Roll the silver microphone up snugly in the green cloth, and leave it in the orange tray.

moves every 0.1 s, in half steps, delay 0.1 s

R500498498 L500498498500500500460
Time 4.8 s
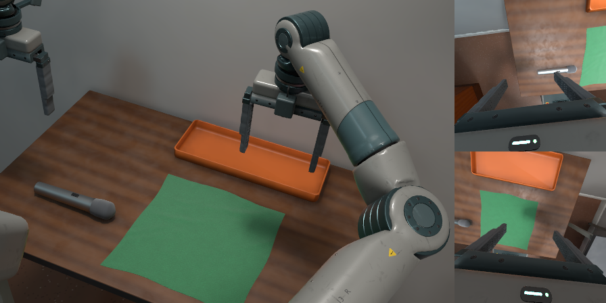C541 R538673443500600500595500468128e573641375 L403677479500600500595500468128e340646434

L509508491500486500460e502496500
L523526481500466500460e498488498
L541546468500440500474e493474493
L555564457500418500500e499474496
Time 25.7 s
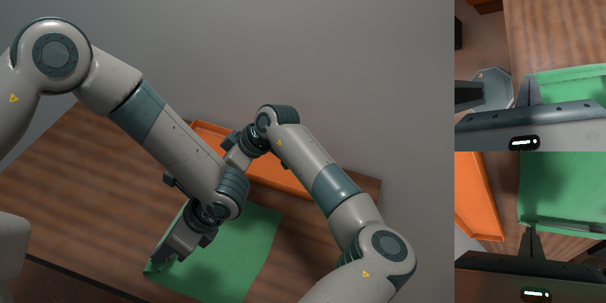C541 R504718468450584520462499408002e571668378 L483718414456588518538500593002e445604409

hold
hold
R500496502502502500500
hold
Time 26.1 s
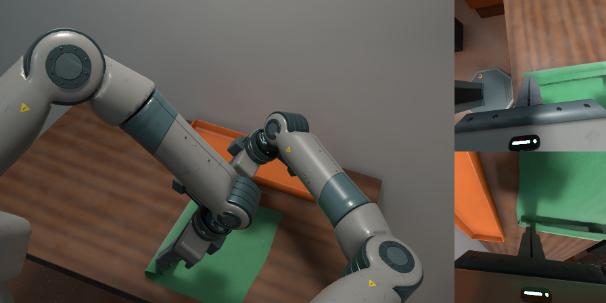C541 R506719468447582521462499407002e573670375 L484719413454587519538499593002e450606407

hold
R500496502502500500526 L497500495498500502526
hold
hold
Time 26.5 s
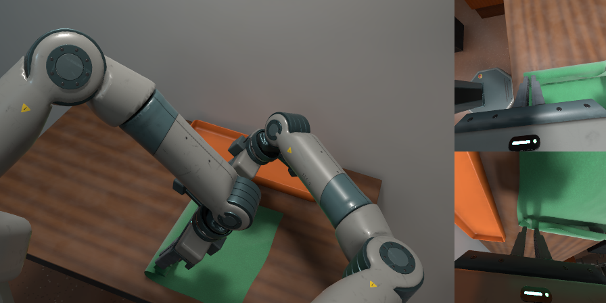C541 R506719468447582522462500408028e573670375 L484719412454587519538500592023e450606407

L498498498500500500500
R498496498 L498496498
R505476495 L498472498
R509450491e506472499 L498442500
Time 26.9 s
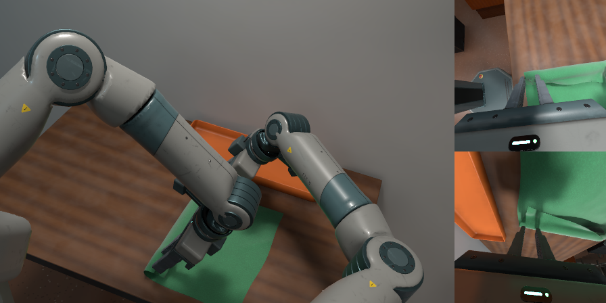C541 R506718468447582522462500408028e573670375 L484719412453586519538500592028e450606407

R489436476504502513500e523484479 L478420511497500493500
R455440459510502530500 L452414527494500485500
R418456441515504547500 L417428544491500476500e360430546
R391470429520504559500 L397444558488500472500e330438558
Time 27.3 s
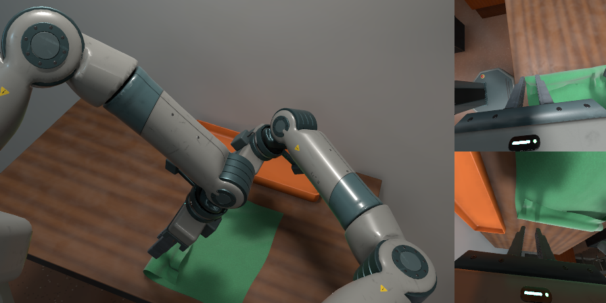C541 R505711465443579524461500408028e577668372 L482709414456588518538500592028e443599407

R378480423520504568500 L384458564486500470500
R374484421522504572500 L379464565486500470500
R383502432519504563500 L377466567487500468500
R394524448515504551500 L377466567487500468500
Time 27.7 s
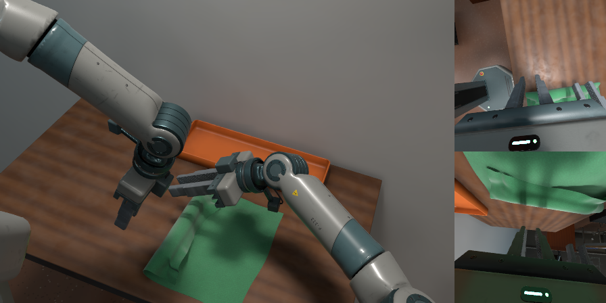C541 R485707453419549533460496409028e583683360 L463701425472595511538500592028e414590416

R413550473509502534500 L377466567487500468500
R432566492505500519500 L377468567487500468500e283530517
R455556502 L386470562488500472500
L399472554490500474500
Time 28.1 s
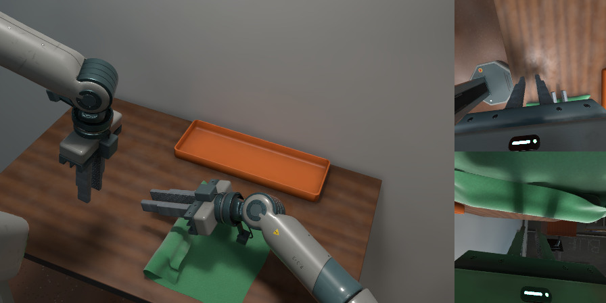C541 R472715449412532536460493409028e580700354 L444695436490599504539500592028e379591422

R492514501 L430480536492500483500
L461488519
R500500498 L485494506
hold
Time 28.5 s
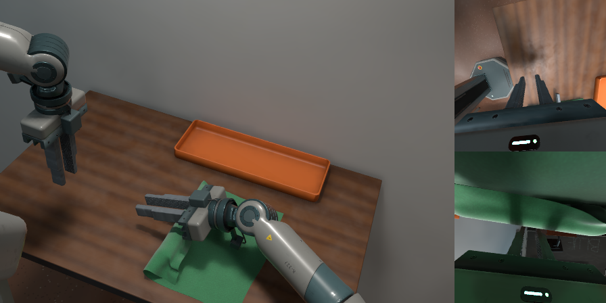C541 R470718449412531536460493409028e577704354 L433693442500600500539500592028e356596421

hold
hold
R503516496500500500540
R507534495500500500540
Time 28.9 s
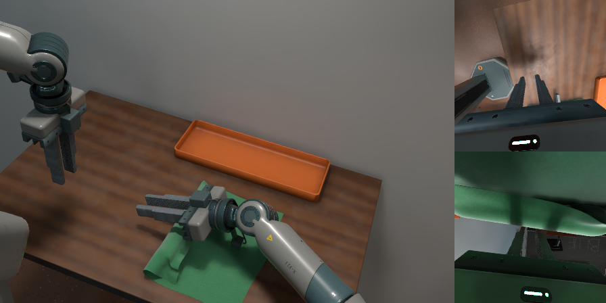C541 R471718449412531536460493409028e577704355 L433692442500600500539500592028e355597421

R518540490500500500540
R531530484500500500540
R548512479500500500538
R563500473
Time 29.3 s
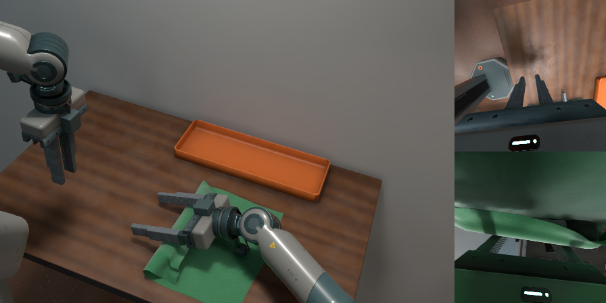C541 R474723448412531536460493409110e577707352 L433692442500600500539500592028e355597421

R578490465
R591486461
R597484458
R599484456
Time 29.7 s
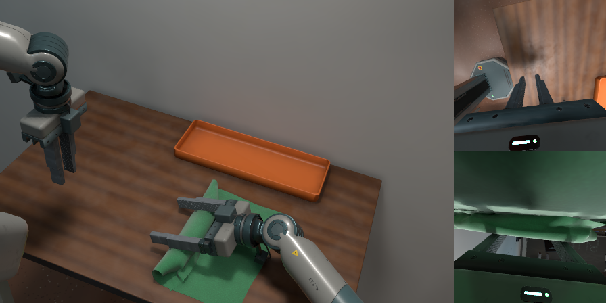C541 R486722443412531536460493409110e582706344 L433692442500600500539500592028e355597421

R597482456
R593484457e537478439
R582484464
R569486470
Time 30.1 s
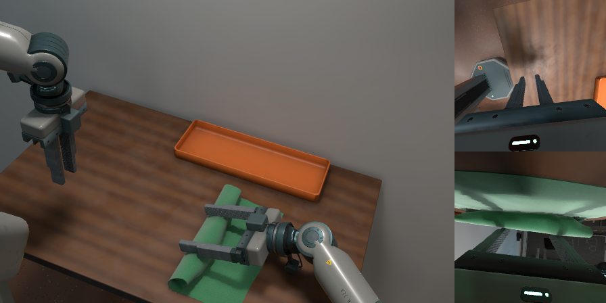C541 R499720437412531536460493409110e589703333 L433692442500600500539500592028e355597421

R556490474
R546490478
R537492483
R528490486
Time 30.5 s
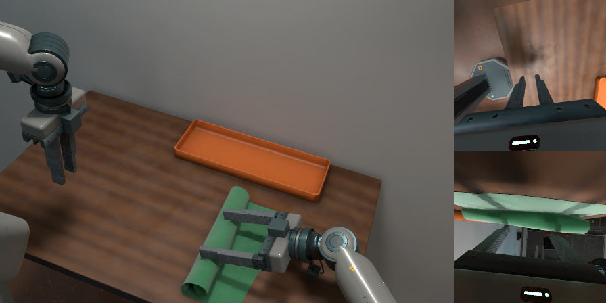C541 R510718433412531536460493409110e593701327 L433692442500600500539500592028e355597421

R520474491
R507460495
R475464508
R440484522
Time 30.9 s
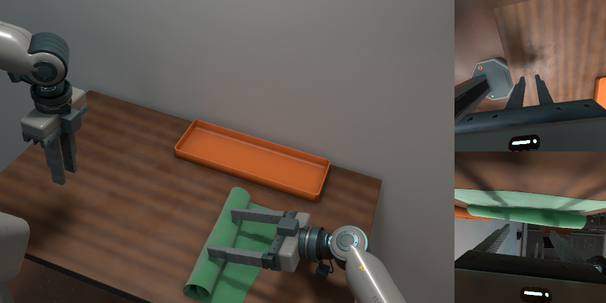C541 R513715431412531536460493409110e594699325 L433692442500600500539500592028e355597421

R410508535
R399522542
R401526540
R414522534
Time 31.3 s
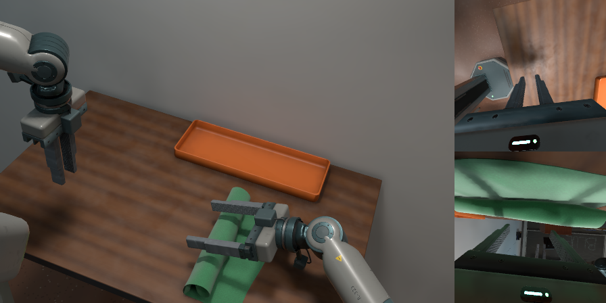C541 R501715437412531536460493408110e591701332 L433692442500600500539500592028e355597421

R440514522
hold
L498498498
hold
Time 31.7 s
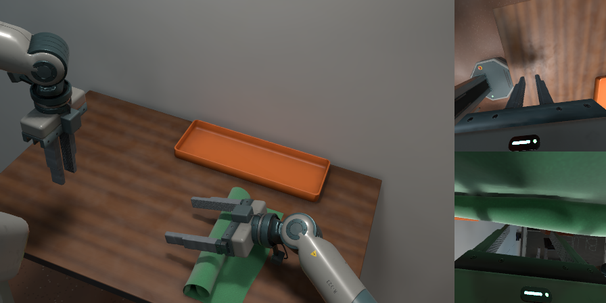C541 R491718441412531536460493408110e586704339 L433692442500600500539500592028e355597421

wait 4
R500500498
hold
hold
R500498498
hold
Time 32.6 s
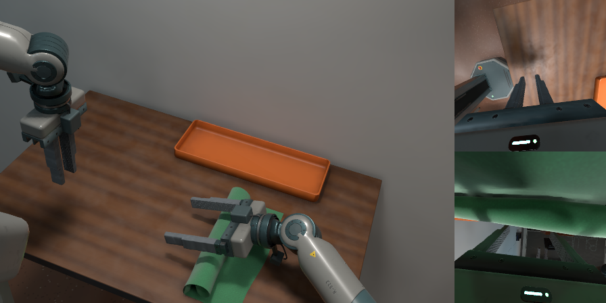C541 R491718441412531536460493409110e586704339 L433692442500600500539500592028e355597421

hold
R500518498
R505536497
R518538490
R537524483e510504473
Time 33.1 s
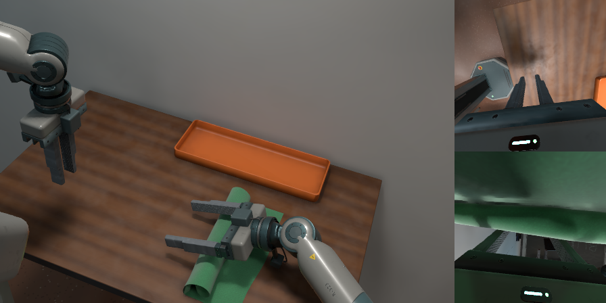C541 R492720440412531536460493409110e586705339 L433692442500600500539500592028e355597421

R561504471
R582490464
R597484458
R606482455
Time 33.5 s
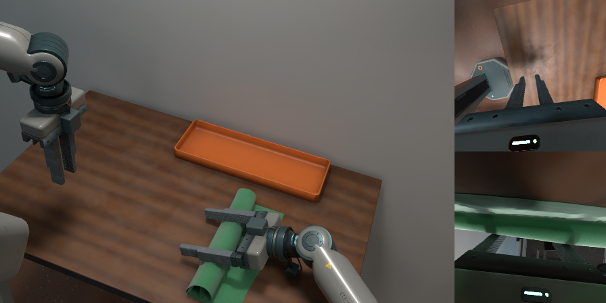C541 R501723436412531536460493409110e589704333 L433692442500600500539500592028e355597421

R608480453
R608480453
R597482456
R582484462
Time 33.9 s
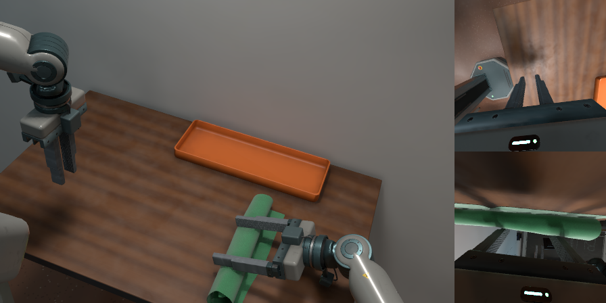C541 R519720429412531536460494409110e594701323 L433692442500600500539500592028e355597421

R565486469
R554490476500500500500
R543492480
R533490485
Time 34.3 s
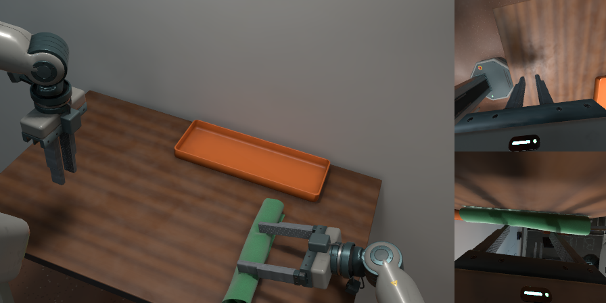C541 R529718425412531536460493409110e597698316 L433692442500600500539500592028e355597421

R522470489
R511450492500498498500
R501448494509482483500
R493464493517462466500e500462569
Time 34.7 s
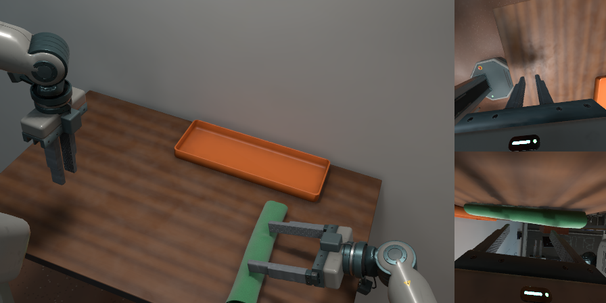C541 R533715423412531536460493409110e598695314 L433692442500600500539500592028e355597421

R489482492524442449500e491460600
R491496491527432437500
R493502491528428431500
R495504493531426430500
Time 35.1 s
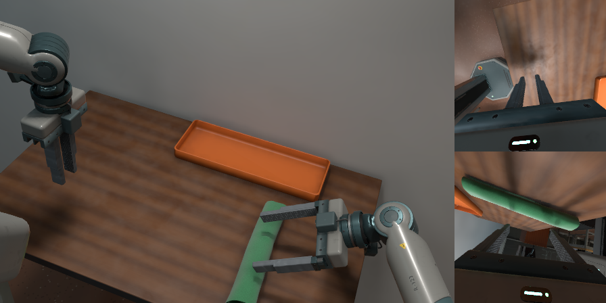C541 R532711422414547519484510402110e597690325 L433692442500600500539500592028e355597421

R497504495531424430500
R498504498531424430500
R502502500531424430500
R502502502531424430500
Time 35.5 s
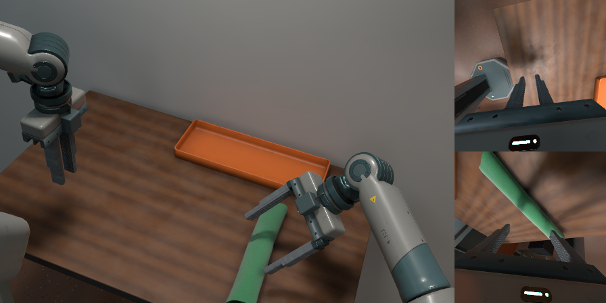C541 R532712421438578496537524410110e594682342 L433692442500600500539500592028e355597421

R503500505531424430500e471434577
R505498507530426432500e474420567
R505494509530426432500e478412555
R505492509527432437500e479418545
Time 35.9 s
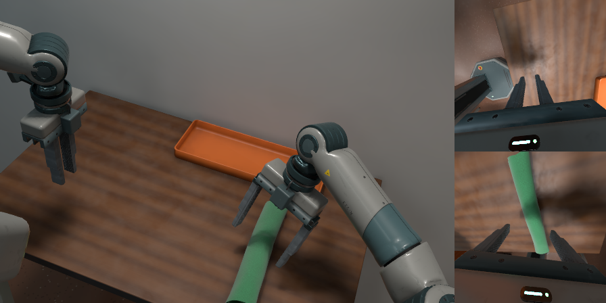C541 R532713422474596492577516438110e589672354 L433692442500600500539500592028e355597421

R503494507521450455500e485438530
R501496504512472473500
hold
hold
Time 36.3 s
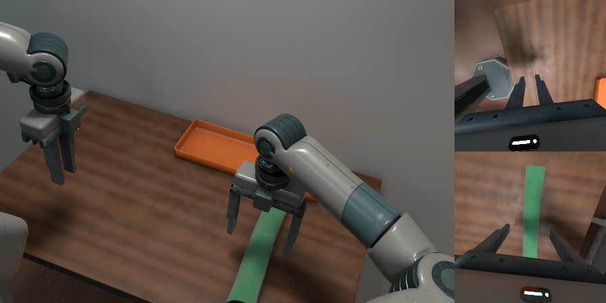C541 R533712424500600500592500461110e587661360 L433693442500600500539500592028e355597421

hold
hold
R498520500500494500494
R500544502500488500500
R500562502500486500500
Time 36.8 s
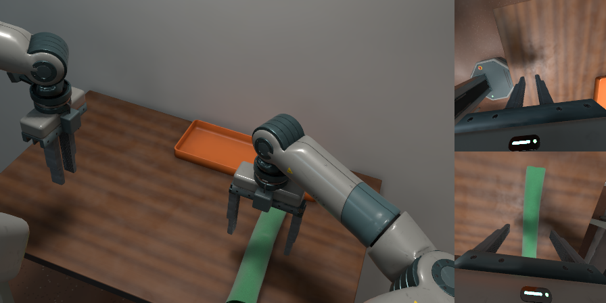C541 R533712424500600500593500462110e587661360 L433692442500600500539500592028e355597421

R502566502500486500494
R500564502
R500556500500496500494
R498540500
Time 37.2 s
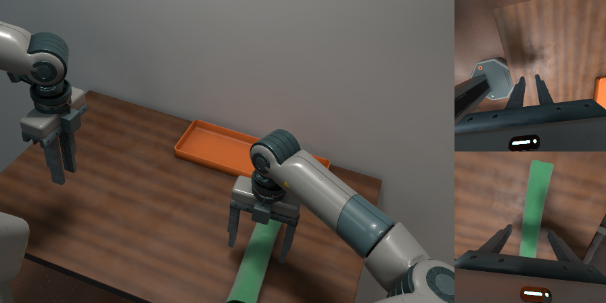C541 R533722424500600500595500469098e587666360 L433692442500600500539500592028e355597421

R498522498502500500494
hold
R500500498500500500494
R500498498500500500500
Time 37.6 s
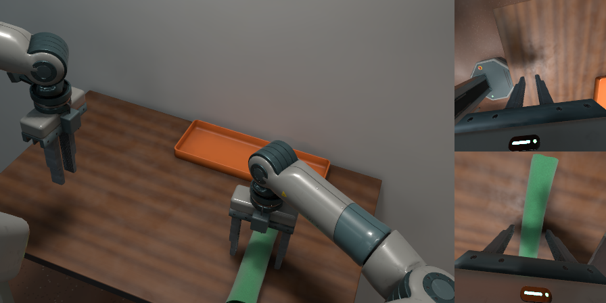C541 R533728425500600500595500469086e587669359 L433692442500600500539500592028e355597421

hold
R498498498500500500460
R498500498500500500460
R498500498500500500460
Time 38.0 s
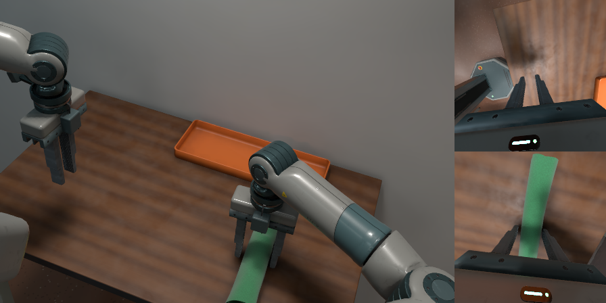C541 R533728425500600500595500469050e587669359 L433692442500600500539500592028e355597421

R498500498500500500490
R498502498500500500490
R500502498500500500490
R500498498500500500490
R500472498
R498440498
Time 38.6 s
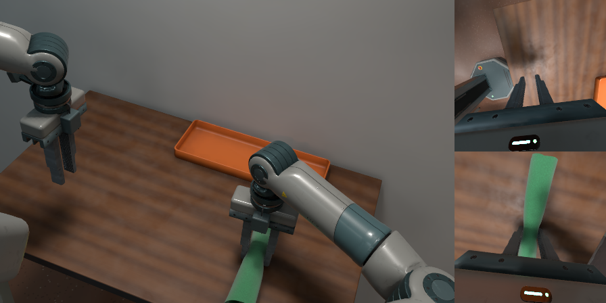C541 R533728424500600500595500470039e587669359 L433692442500600500539500592028e355597421

R498410500
R498400500
R498422498
R498452498
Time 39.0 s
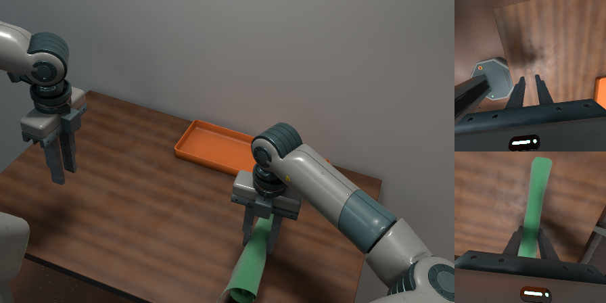C541 R533716425500600500595500470039e586664360 L433692442500600500539500592028e355597421

hold
hold
hold
hold
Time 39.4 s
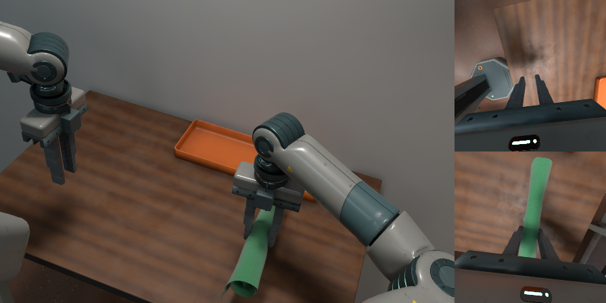C541 R533712424500600500595500469039e586661361 L433692442500600500539500592028e355597421

hold
hold
hold
hold
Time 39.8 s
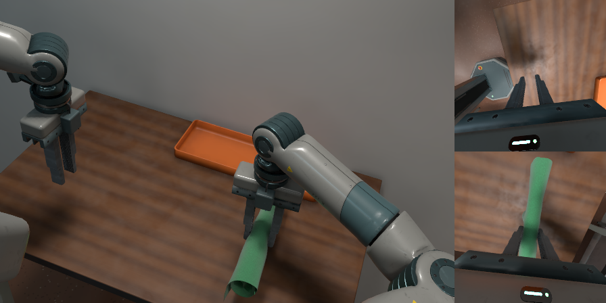C541 R533712424500600500595500469039e586661361 L433692442500600500539500592028e355597421

hold
hold
hold
hold
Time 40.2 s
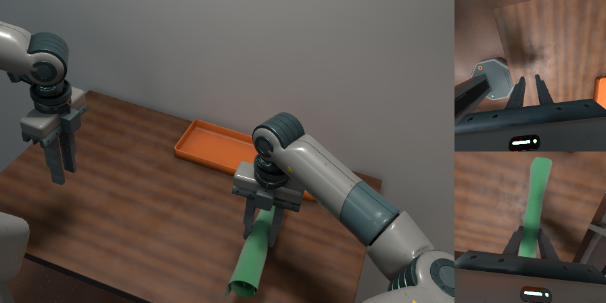C541 R533712424500600500595500469039e586661361 L433692442500600500539500592028e355597421

hold
hold
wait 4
R497496524500518500500
R495496550502538500500
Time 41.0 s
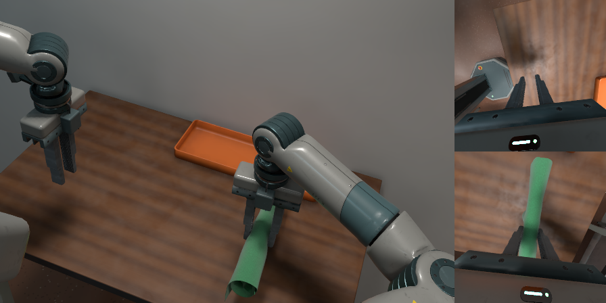C541 R533712424500600500595500469039e586661361 L433692442500600500539500592028e355597421

R491496577502558502500
R488496593504570503500
R487496601504576503500
R489494605506580503500
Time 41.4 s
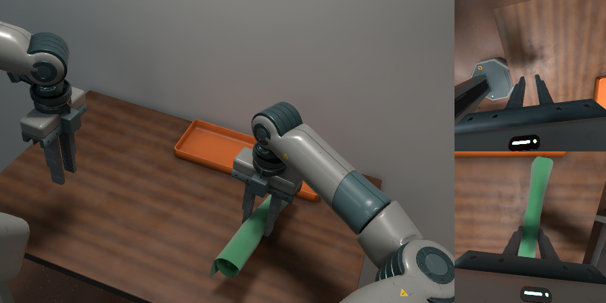C541 R532712434499600500585501447039e582661367 L433692442500600500539500592028e355597421

R489494605508580503500
R488494607509580505500
R488494607514580504500
R490494608516580504500
